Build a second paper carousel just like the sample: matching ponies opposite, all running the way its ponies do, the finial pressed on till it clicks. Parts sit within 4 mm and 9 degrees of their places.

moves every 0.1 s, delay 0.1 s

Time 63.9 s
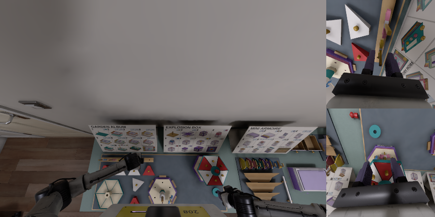C568 R588693203500600500403500474048e650594206 L462720243500600500501500600028e394640211 E500569

L500504499500500500472
hold
hold
hold
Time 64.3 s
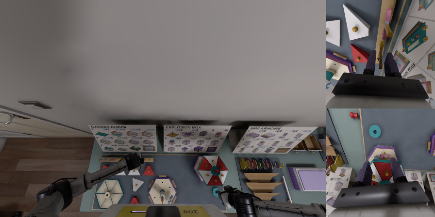C568 R588693203500600500403500474048e650594206 L462721243500600500502500600019e395641211 E500569

hold
hold
hold
hold
L500497500
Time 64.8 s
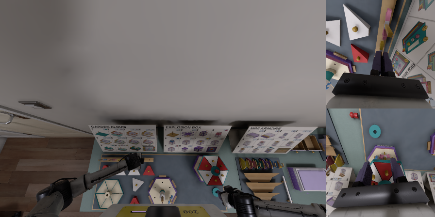C568 R588693203500600500403500474048e650594206 L462721243500600500501500600005e395641211 E500569

L500493500
L500488500
L501485499500499500500
L507481495500492500500
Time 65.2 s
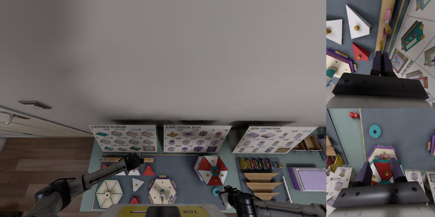C568 R588693203500600500403500474048e650594206 L462716243500600500501500600005e393639210 E500569

L515478488500484500500e505503489
L527477478500473500500
L535479472500465500500
L538484469500461500500
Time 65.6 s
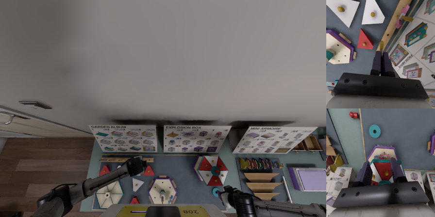C569 R585700203500600500403500474048e647601206 L469714234500600500464500593005e396650200 E500569

L536487472500458500500
L533490474500457500500
L532492475500457500500
L531493475500457501500
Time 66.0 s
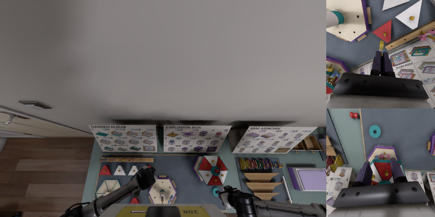C569 R585700203500600500403500474048e647601206 L483709222501600500416501554005e414654180 E500569

L531494474500457501500
L533495473501458500500
L536497471501458500500e547486457
L539500469500460500500e547483462
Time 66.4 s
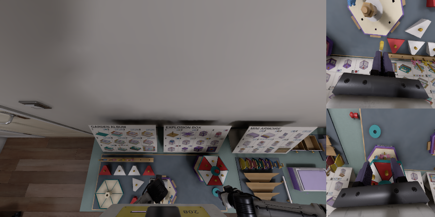C569 R585700203500600500403500474048e647601206 L496707212500600500400500500005e429652165 E500569

L539503469500464500500
L531509475500472500500
L520514483500481500500
L509514493500490500500
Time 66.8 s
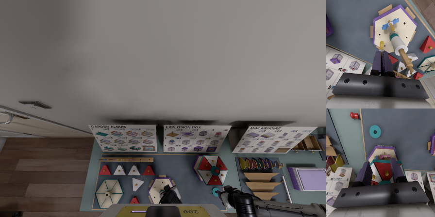C569 R588693203500600500403500474048e650594206 L515704200500600500412499452005e454636151 E500569

L503511498
L500508500
L500505500
L500503500
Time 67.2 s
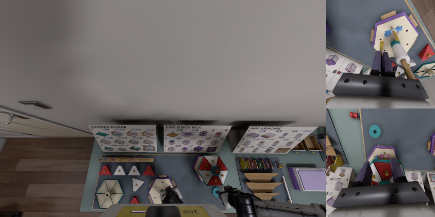C568 R588693203500600500403500474048e650594206 L515708200500600500414499449005e455636151 E500569

hold
hold
hold
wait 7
L500507500
